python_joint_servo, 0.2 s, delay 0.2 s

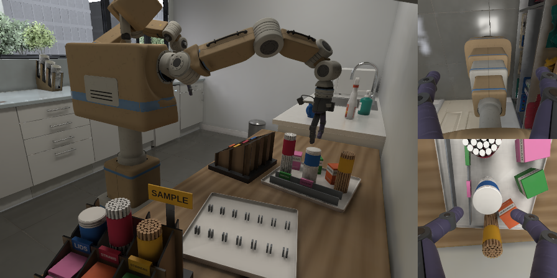R joints -24 118 -15 59 -65 43 79, 234 -721 1028, 0 0 -100, 99 -14 0, 64, tips 0 -41 146, 0 40 147. L joints 130 -12 -107 79 -72 43 -87, 348 -5 1112, 0 0 -100, 0 -100 0, 126, tips 0 75 146, 0 -74 147. Torso joints 542. Base. Camera -720 -841 1309, 81 49 -32, 52 -85 3
right.servo_j([-0.421, 2.051, -0.261, 1.029, -1.139, 0.742, 1.380])
right.gripper.move(0.064)
right.move_thumb(0.000, -0.041, 0.146)
right.move_index(0.000, 0.040, 0.147)
left.servo_j([2.276, -0.212, -1.864, 1.387, -1.250, 0.744, -1.521])
left.gripper.move(0.126)
left.move_thumb(0.000, 0.075, 0.146)
left.move_index(0.000, -0.074, 0.147)
torso.move(0.542)
base.move(0.000, 0.000, 0.000)

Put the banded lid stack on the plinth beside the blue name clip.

right.servo_j([-0.417, 2.017, -0.247, 1.049, -1.122, 0.692, 1.403])
left.servo_j([2.277, -0.214, -1.864, 1.385, -1.250, 0.745, -1.521])
